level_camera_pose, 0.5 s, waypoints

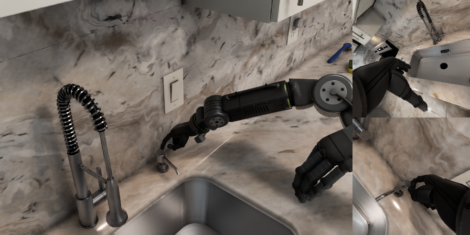R -10 681 885, -8 100 4, -87 -9 48, 0, tips 28 66 80, 24 92 102, 4 34 54, -8 31 49, -18 32 45. L 214 364 387, 0 100 0, 100 0 3, 81, tips 13 10 103, 18 -89 104, 3 -90 105, -11 -90 102, -24 -88 86. Camera 760, -1 53 85, 100 3 0
R498670471492600504413491548000t500500500i500500500m500500500r500500500l500500500 L554591347500600500600500503081t500500500i500500500m500500500r500500500l500500500

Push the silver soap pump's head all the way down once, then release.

R498678471t500500501l500500501
